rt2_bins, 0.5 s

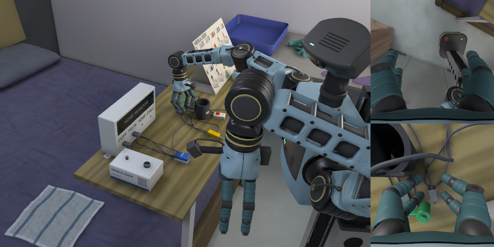R 451 -549 50, -18 18 -97, 69 72 0, 30, tips 18 -23 131, 19 23 131, -19 23 131, -19 -23 131. L 322 348 437, 0 0 -100, 0 -100 0, 112, tips 19 66 131, 19 -66 131, -19 -66 131, -19 66 131. Base. Camera 404 812 932, 2 -81 -58, -100 -6 4

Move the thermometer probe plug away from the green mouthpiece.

0 131 127 109 128 128 130 187 128 128 128 128 128 128 128 128 128 128 128 128 128 128 128 128 128 128 0 128 128 128 128 128 128 128 128 128 128 128 128 128 128 128
